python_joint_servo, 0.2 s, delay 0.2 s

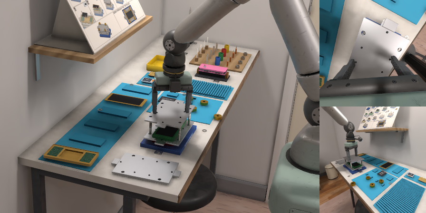R joints 9 25 -1 112 1 43 50, 500 -80 101, 0 1 -100, -87 -49 0, 95. Torso joints 536. Camera 67 1387 839, 28 -86 -43, -94 -33 5
arm.servo_j([0.158, 0.435, -0.021, 1.957, 0.022, 0.750, 0.871])
arm.gripper.move(0.095)
torso.move(0.536)

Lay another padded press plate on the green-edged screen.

arm.servo_j([0.159, 0.464, -0.019, 1.970, 0.023, 0.710, 0.863])
arm.gripper.move(0.091)
